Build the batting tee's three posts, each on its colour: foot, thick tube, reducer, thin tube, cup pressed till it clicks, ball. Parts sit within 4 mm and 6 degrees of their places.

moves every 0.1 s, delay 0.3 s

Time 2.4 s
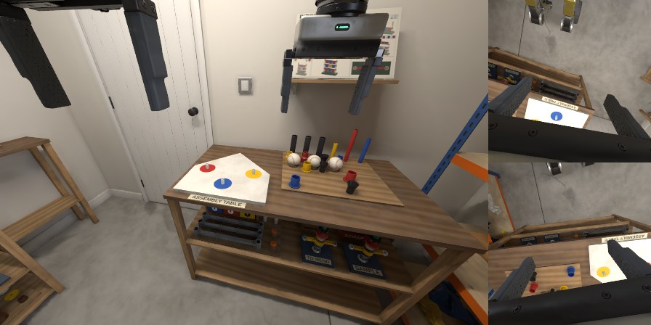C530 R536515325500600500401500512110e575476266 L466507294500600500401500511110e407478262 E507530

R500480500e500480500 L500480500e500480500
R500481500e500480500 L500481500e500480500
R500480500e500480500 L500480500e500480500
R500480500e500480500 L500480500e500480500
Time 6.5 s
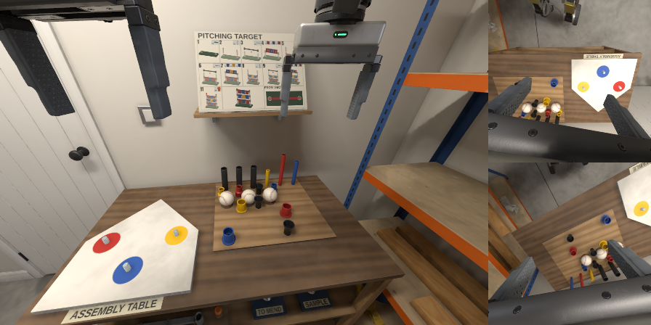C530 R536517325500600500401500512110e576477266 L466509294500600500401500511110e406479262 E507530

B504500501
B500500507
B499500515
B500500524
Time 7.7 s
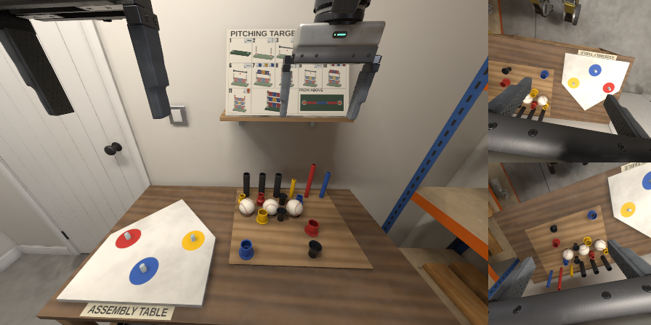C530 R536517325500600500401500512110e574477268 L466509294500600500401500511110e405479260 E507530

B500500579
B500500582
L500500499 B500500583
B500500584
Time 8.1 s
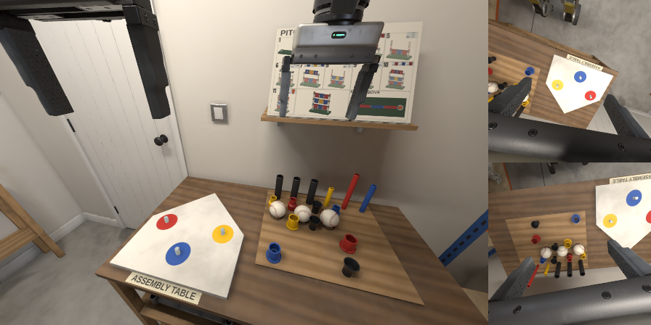C530 R536517325500600500401500512110e576477266 L466509294500600500401500511110e406479263 E507530

B500500584
B500500583
B500500580
B500500577
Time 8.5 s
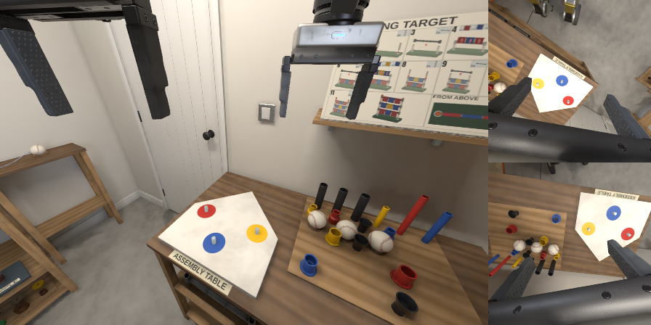C530 R536517325500600500401500512110e574477269 L466509294500600500401500511110e405479259 E507530

B500500573
B500500569
B500500563
B500500557
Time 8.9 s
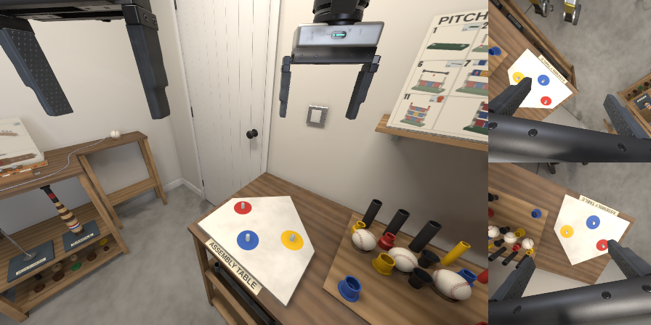C530 R536517325500600500401500512110e576477266 L466509294500600500401500511110e406479263 E507530

B500500550
B500500543
B500500535
R501500499 B500500527
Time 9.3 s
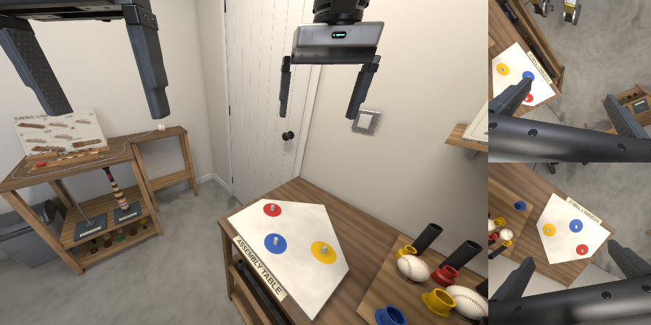C530 R536517325500600500401500512110e575477268 L466509294500600500401500511110e405479261 E507530

L501500501 B500500519
B500500510
R501500500
hold
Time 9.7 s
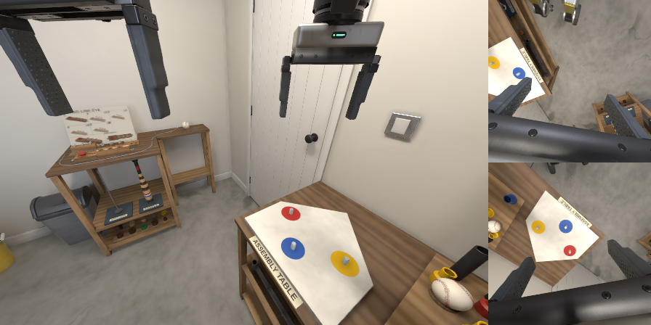C530 R536517325500600500401500512110e576477266 L466509294500600500401500511110e406479263 E507530

hold
hold
hold
E492502
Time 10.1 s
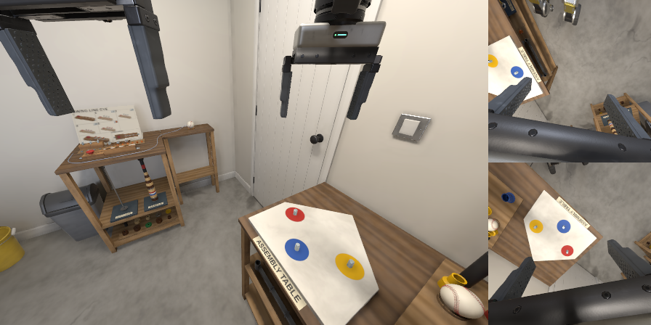C530 R536517325500600500401500512110e576477266 L466509294500600500401500511110e406479263 E507530

E470506
E437513
E403520
E378526
E368528
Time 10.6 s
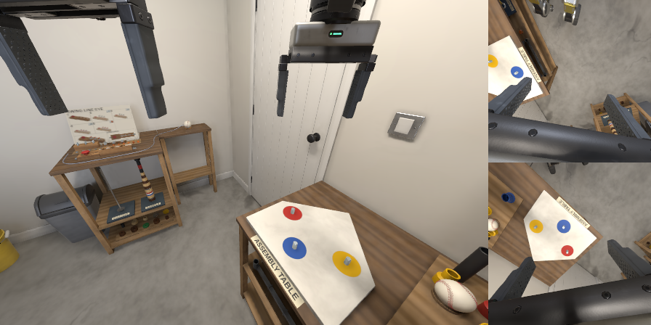C530 R533517326500600500400500508110e575476269 L464509293500600500400500508110e405479259 E505530

E374526
E396521
E431514
hold
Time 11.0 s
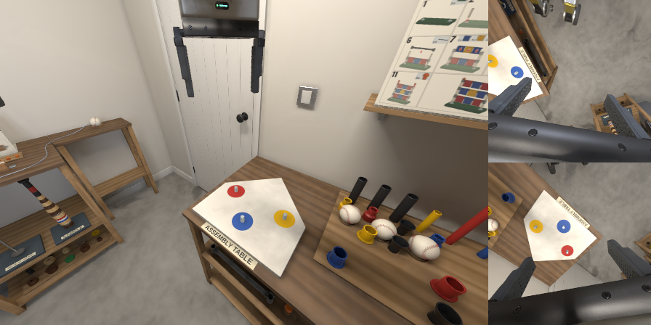C535 R486515330500600500407500463110e549474297 L439507270500600500407500463110e401477214 E479536

hold
hold
hold
hold
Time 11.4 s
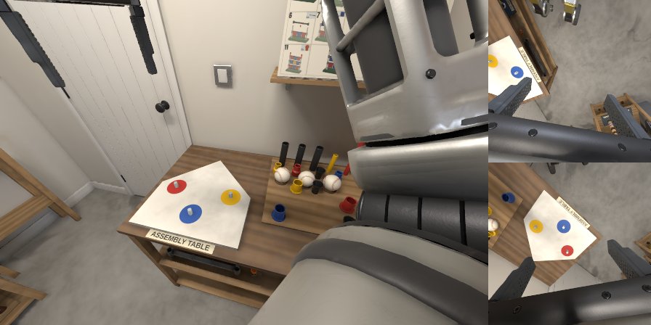C540 R451513318500600500426500433110e521473309 L428505245500600500426500432110e412475179 E458540

hold
R502506497500502500460
R505515494500505500460
R511529495499510499467
R516542498499515499500
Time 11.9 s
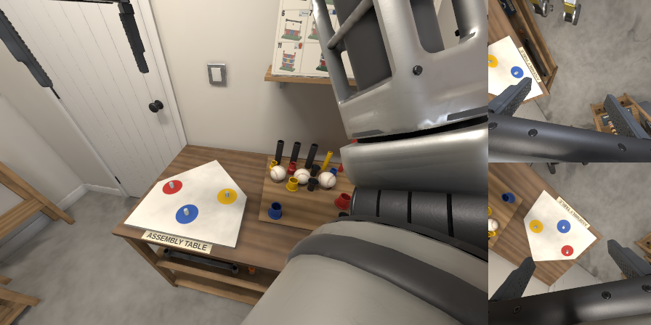C540 R449514316500600500426500432095e520472310 L428505243500600500427500431110e413475178 E457540

R519549500499518499500e521509519
R521551500499518500500e520514523
R522552500498518500500e519517522
R522551500498519499500e517519522
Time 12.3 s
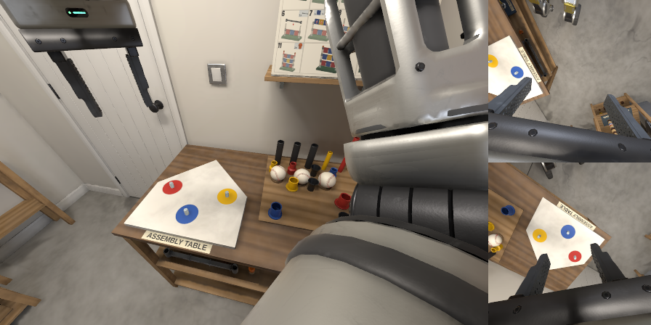C540 R454527315501600499416500445062e525473313 L428505243500600500427500431110e413475178 E457540

R523550501499519499500e516522522
R523550502499519500500e517525523
R524550503498519500500e518529523
R525549504498519500500e520535524
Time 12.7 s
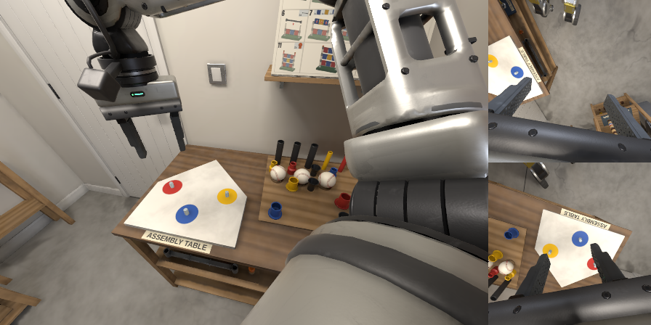C540 R464549315501600497405500470062e533480322 L428505243500600500427500431110e413475178 E457540

R527548505499519500500e523540523
R528546506499520500500e525541519
R529544508498520500500e529539514
R530542509498519500500e531538509
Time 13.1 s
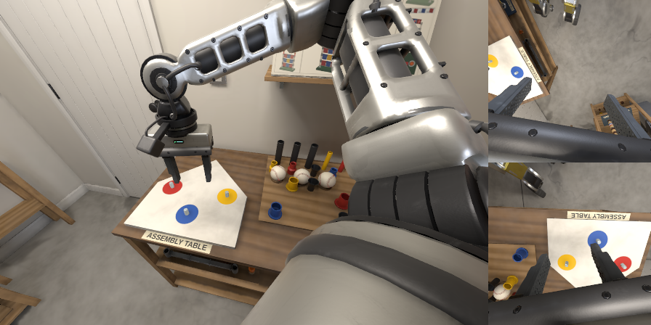C540 R476573317500600494400500501062e543497335 L428505243500600500427500431110e413475177 E457540

R532539512499519500500e538541505
R535535515499520500500e543539499
R539529519499519500500e549534491
R542524523499519501500
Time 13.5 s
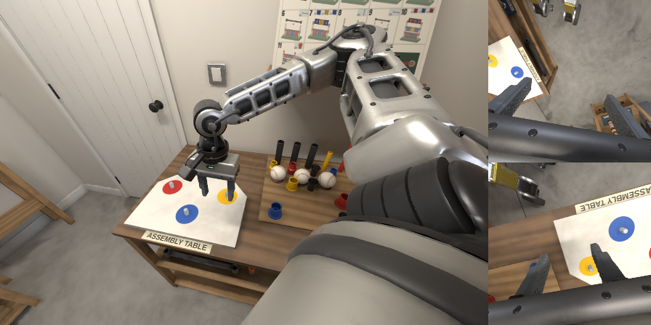C540 R489591321498600492404500530062e557514339 L427505243500600500427500431110e413475177 E457540

R544519527499518501500
R545515529499518500500
R544514531499518500500
R543513532499518500500
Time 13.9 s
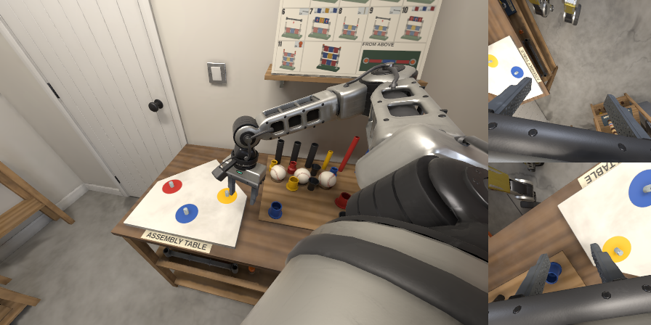C540 R506601331494599492417499555062e578526333 L427504243500600500427500431110e413475178 E457540

R542512534500518501500
R542512535500518501500e521505480
R541512536499518501500
R541511537499518500500
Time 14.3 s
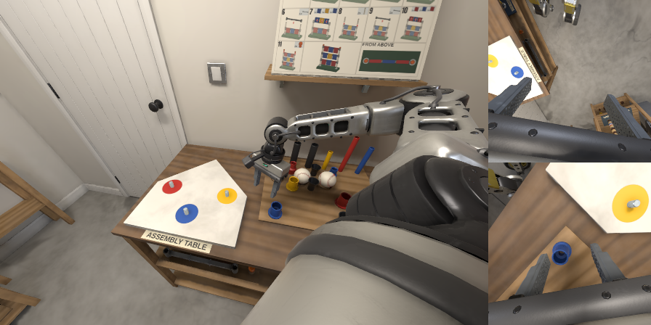C540 R524607344491599492434500575062e593532322 L428504243500600500427500431110e413475178 E457540

R540511538500518500500
R539510537500518501500
R535509535500517501500
R531509531500514501500
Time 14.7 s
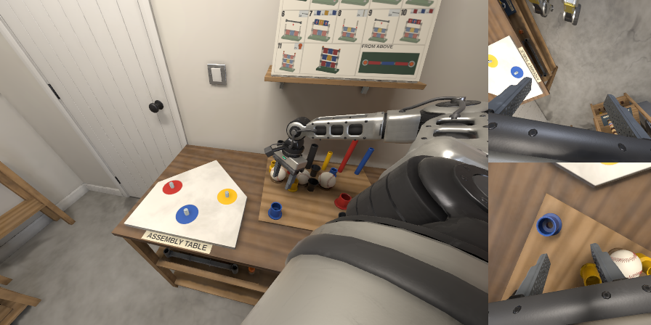C540 R542613360488599494457501590062e598534317 L427505243500600500427500431110e413475177 E457540

R523516523501510500500
R515524515501507500500
R507525508500504500500
R503520504
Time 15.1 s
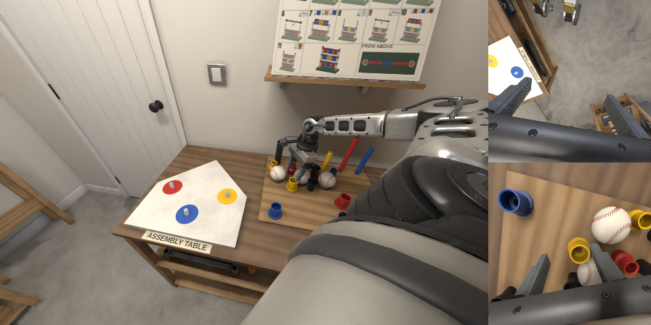C540 R554616372485599496475500597062e597533318 L427505243500600500427500431110e413475177 E457540

R501512501
hold
hold
hold
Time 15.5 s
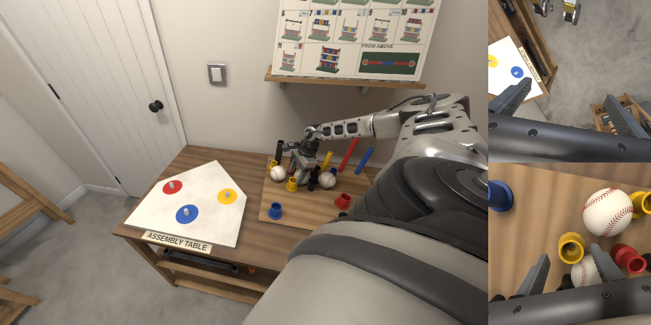C540 R557626375485599496480500598062e593533322 L428505243500600500427500431110e413475177 E457540

R499508501
R499516501
R500521501e489504508
R500522500501500500500e490507506
R500518500e492507506
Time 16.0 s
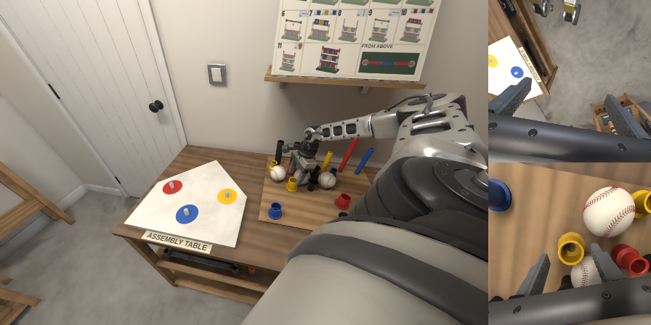C540 R557629376485599497480500598062e590533324 L428505243500600500427500431110e413475178 E457540

R500513500e494505504
hold
R500502500
hold
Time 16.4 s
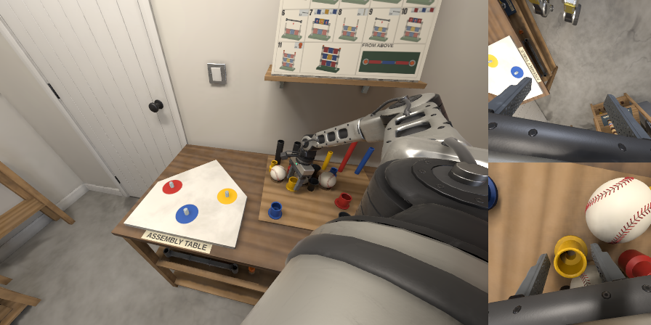C540 R557636376485599497480499598062e587535327 L428505243500600500427500431110e413475178 E457540

R500500500500500500460
R500500500500500500460
R500500500500500500460
R500500500500500500490
